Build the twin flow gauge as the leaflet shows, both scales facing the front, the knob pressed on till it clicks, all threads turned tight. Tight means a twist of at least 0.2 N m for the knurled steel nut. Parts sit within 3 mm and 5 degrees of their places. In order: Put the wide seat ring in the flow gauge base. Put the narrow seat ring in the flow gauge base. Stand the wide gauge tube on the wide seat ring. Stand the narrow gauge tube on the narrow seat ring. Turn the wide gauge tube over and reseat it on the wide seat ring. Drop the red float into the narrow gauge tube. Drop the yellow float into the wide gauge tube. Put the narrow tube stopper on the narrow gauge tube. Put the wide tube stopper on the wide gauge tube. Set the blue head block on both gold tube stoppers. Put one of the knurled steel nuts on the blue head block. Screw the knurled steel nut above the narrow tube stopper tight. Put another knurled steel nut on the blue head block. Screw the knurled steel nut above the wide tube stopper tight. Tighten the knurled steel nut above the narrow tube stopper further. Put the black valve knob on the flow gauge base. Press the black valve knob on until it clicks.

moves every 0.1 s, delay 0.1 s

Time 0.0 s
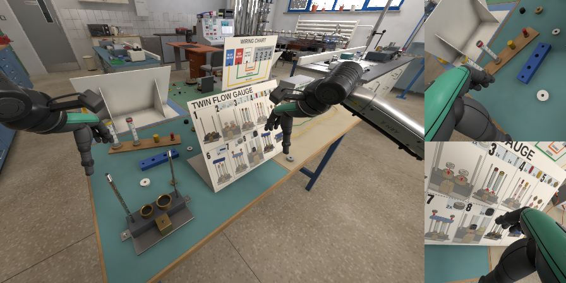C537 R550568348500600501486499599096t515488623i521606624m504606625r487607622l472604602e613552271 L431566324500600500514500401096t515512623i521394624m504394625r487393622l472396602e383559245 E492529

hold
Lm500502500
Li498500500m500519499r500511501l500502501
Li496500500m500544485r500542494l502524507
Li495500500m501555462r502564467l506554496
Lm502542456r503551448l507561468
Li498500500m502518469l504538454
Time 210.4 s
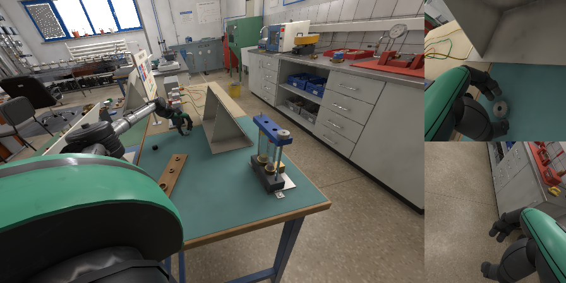C534 R635525243500600500532500595041t515519624i524575625m506574625r490540566l479539559e604531162 L453604430501600503446503416039t515480624i524426625m506426625r490460566l478461559e424547327 E549529

L501505500
L500505500
L500505499
L499505499
L499505500
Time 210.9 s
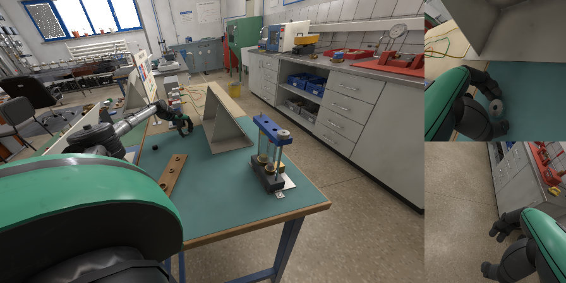C534 R635525243500600500532500595041t515519624i524575625m506574625r490540566l479539559e604531162 L453607429502600503446503416039t515480624i524426625m506426625r490460566l478461559e424548327 E549529

L500505500
L500500500
Lt501501500
hold
hold
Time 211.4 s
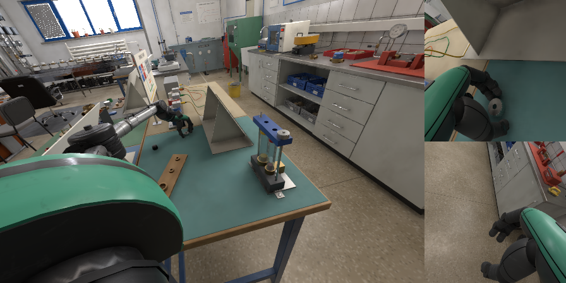C534 R635525243500600500532500595041t515519624i524575625m506574625r490540566l479539559e604531162 L453607429502600503446503416039t515480624i524426625m506426625r490460566l478461559e424548327 E549529

hold
Lt500500501
Lt500497500i500504500m500504500
L501499500t500491500i500510500m500510500
Lt500488500i500511500m500512500
Lt500489500i499510500m500499500
Lt500501499i499499499m500499499
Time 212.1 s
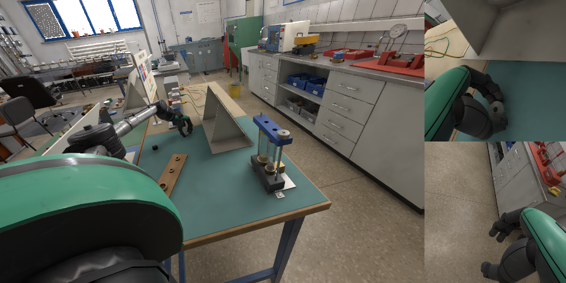C534 R635525243500600500532500595041t515519624i524575625m506574625r490540566l479539559e604531162 L453607429502600503446503416022t515472625i524437625m507434626r490460566l478461559e424548327 E549529

Lt500497498i499498499m500502498r500500498l501500498
Lt501496498i499500499m500505498r500500497
Lt500497499i500499500m500503499l501500497
Lt500496499i500502500m499504499r500500497
Lt500495499r500500497l500500498
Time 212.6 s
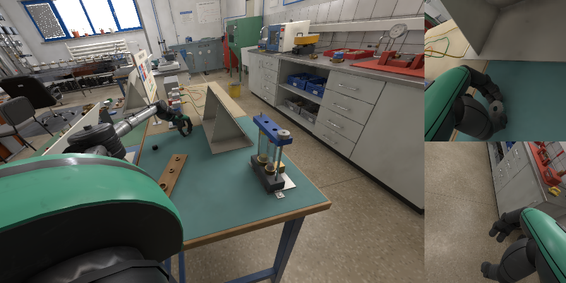C534 R635525243500600500532500595041t515519624i524575625m506574625r490540566l479539559e604531162 L453607429502600503446503416022t516471623i523436624m506433625r491460563l479461556e424548327 E549529

Lm500505499l500500498
Li500501500r499500497l500499498
Lt500494499i500502500m500505499l500499498
Lm500506499r500499497l500499498
Lt500493499l500499498
